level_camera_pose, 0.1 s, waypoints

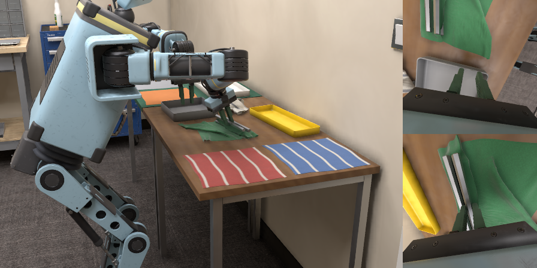R 98 566 1727, 32 93 18, -82 37 -45, 14. L -65 515 1841, 6 99 -13, -92 1 -38, 29. Base. Camera 1381, 0 34 94, 100 1 0
R524641682532593518418537455014 L484629710506599487408501462029 B500500500

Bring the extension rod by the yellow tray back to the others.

R524642682532593517418536456007 L484629710505599487407500463029
